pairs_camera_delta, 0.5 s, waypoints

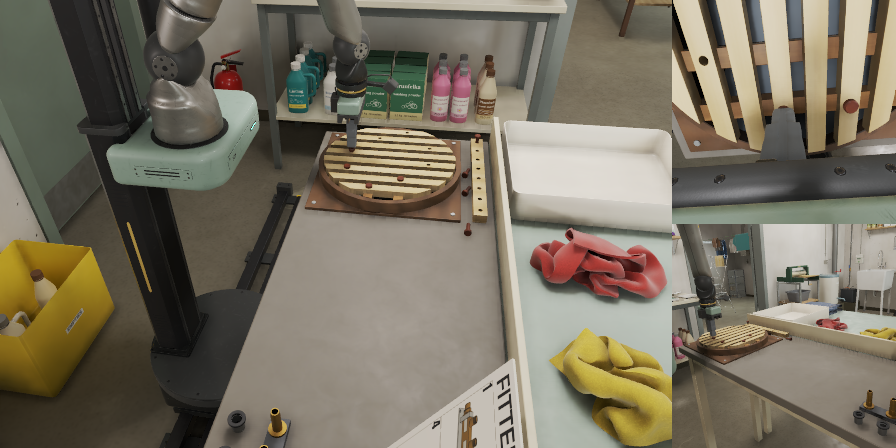R 37 -192 1255, 2 78 62, -17 61 -77, 0. Base. Camera 703, -2 -78 -62

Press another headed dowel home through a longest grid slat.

position x=+0 y=+10 z=+8 grip=+1
